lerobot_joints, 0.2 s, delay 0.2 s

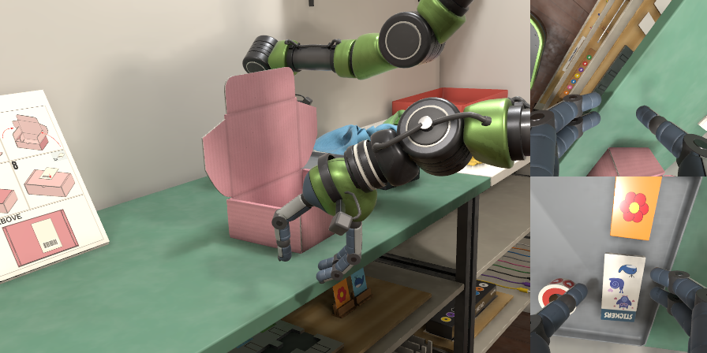R joints 4 38 53 -40 -85 -98, 689 -335 879, 0 0 -100, -9 100 0, 67, tips 0 -43 146, 12 42 147, -12 42 147. L joints 1 -46 130 -31 -21 -133, 335 241 878, 47 -3 -88, 83 37 42, 38, tips 0 28 146, 12 -27 147, -12 -27 146. Torso joints 664. Base. Camera -4 892 1189, 50 -83 -26, -86 -50 -6
{"right_j1.pos": 4.1, "right_j2.pos": 37.9, "right_j3.pos": 53.3, "right_j4.pos": -39.7, "right_j5.pos": -85.1, "right_j6.pos": -97.8, "right_grip.pos": 53, "right_thumb_x.pos": 0.0, "right_thumb_y.pos": -42.6, "right_thumb_z.pos": 145.5, "right_index_x.pos": 11.5, "right_index_y.pos": 42.0, "right_index_z.pos": 146.9, "right_middle_x.pos": -11.5, "right_middle_y.pos": 41.6, "right_middle_z.pos": 146.6, "left_j1.pos": 1.4, "left_j2.pos": -46.4, "left_j3.pos": 130.3, "left_j4.pos": -31.5, "left_j5.pos": -21.1, "left_j6.pos": -132.7, "left_grip.pos": 30, "left_thumb_x.pos": 0.0, "left_thumb_y.pos": 27.8, "left_thumb_z.pos": 145.8, "left_index_x.pos": 11.5, "left_index_y.pos": -27.0, "left_index_z.pos": 146.6, "left_middle_x.pos": -11.5, "left_middle_y.pos": -26.7, "left_middle_z.pos": 146.4, "t1.pos": 663.9, "forward.pos": 0.0, "left.pos": 0.0, "turn_left.pos": 0.0}

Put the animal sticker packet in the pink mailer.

{"right_j1.pos": 3.8, "right_j2.pos": 39.1, "right_j3.pos": 44.0, "right_j4.pos": -40.4, "right_j5.pos": -78.4, "right_j6.pos": -92.9, "right_grip.pos": 53, "right_thumb_x.pos": 0.0, "right_thumb_y.pos": -42.7, "right_thumb_z.pos": 145.5, "right_index_x.pos": 11.5, "right_index_y.pos": 42.4, "right_index_z.pos": 146.9, "right_middle_x.pos": -11.5, "right_middle_y.pos": 42.1, "right_middle_z.pos": 146.5, "left_j1.pos": 1.4, "left_j2.pos": -46.4, "left_j3.pos": 130.2, "left_j4.pos": -31.6, "left_j5.pos": -21.1, "left_j6.pos": -132.6, "left_grip.pos": 30, "left_thumb_x.pos": 0.0, "left_thumb_y.pos": 27.5, "left_thumb_z.pos": 145.7, "left_index_x.pos": 11.5, "left_index_y.pos": -27.1, "left_index_z.pos": 146.6, "left_middle_x.pos": -11.5, "left_middle_y.pos": -26.4, "left_middle_z.pos": 146.3, "t1.pos": 663.9, "forward.pos": 0.3, "left.pos": 0.0, "turn_left.pos": 0.0}
